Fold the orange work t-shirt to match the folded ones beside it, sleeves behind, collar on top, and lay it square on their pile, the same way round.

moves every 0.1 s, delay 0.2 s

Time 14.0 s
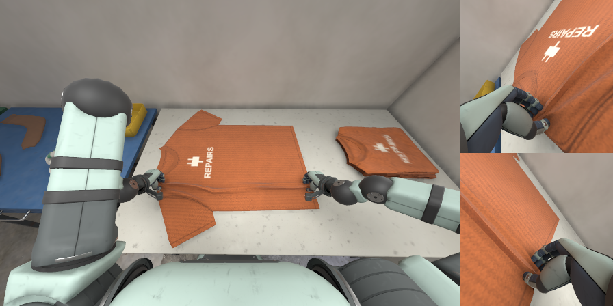C554 R578650316500600500502500600021t512524604i518556605m504557605r490558602e622561253 L426650318500600501498501400020t513476604i517444604m504443604r490442602e444542303 E500554

Rt500506500i500499500m500499500r500496500 Lt501490499i500503500m500501500r500505500
Rt501513497i500495499m500498499 Lt502483495i500508498m500503499
Rt502520494i500490497m500495498 Lt503476491i500513496m500506498r500503500
Rt503523491i500487496m500493498r500498500 L500502499t502482493r500502500
R500501498t502515494i500491497r500498500 Lt501491497i500506499m500503500r500502500
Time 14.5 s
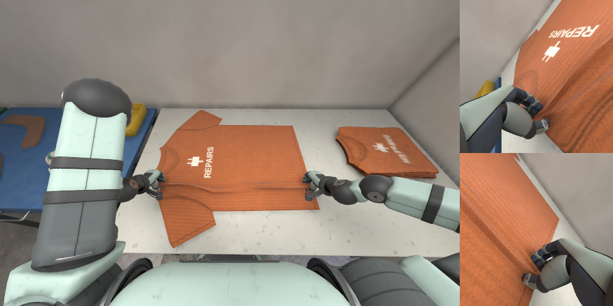C554 R578649316500600500502500600020t513525604i518557605m504558605r490555602e622561253 L426650318500600501498501400015t513472603i517445604m504443604r490445602e444542303 E500554

Rt501509497i499494499m500497500r500498500 Lt500495498i500505499r500502500
Rt500506498i499495499r500498500 Lt500497500i500504500r500503500
Rt500505498r500498500 Lt499499500r500503500
Rt500505499m500498500r500497500 Li500503500r500503500
Rt501506498i500494499 Li500503499r500503499
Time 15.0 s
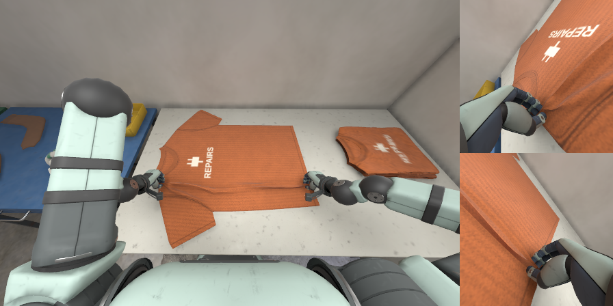C554 R578650316500600500502500600005t513535601i517552604m503553604r490552602e623561252 L426650318500600501498501400003t514465601i518449604m504448604r490448603e444541303 E500554

Rt502513494i500490497m500496499 Lt500492497i500506498m500503500
Rt502516493i500488497m500495499 Lt501490497i500507498
Rt503521489i499486495m500493498 Lt502481491i499512495m500505498
Rt503521489i499485495 Lt502479489i499514494m500506497r500502500
Rt503522488i499484494m501492497r500498500 Lt502479488i499515494m500507497
Rt503522488 Li500516494r500502500
Rt503523488 Lt502479489r500502500
Rm500492497r500498500
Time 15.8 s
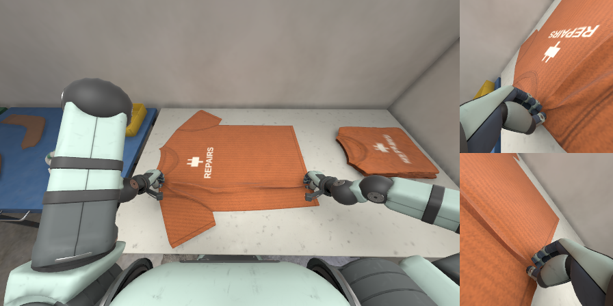C554 R578650316500600500502500600003t513536602i517551604m504551604r490549602e623561252 L426650318500600501498501400001t514463601i517449604m503450604r490451602e444541303 E500554

Ri500483493 L499502499t502478488i499517493m500507497r500503500
Rt503523487
Lm501508497
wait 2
R500497499 L500498499r500502499
R501491500 L500492500
R501486503 L499486503i496517493
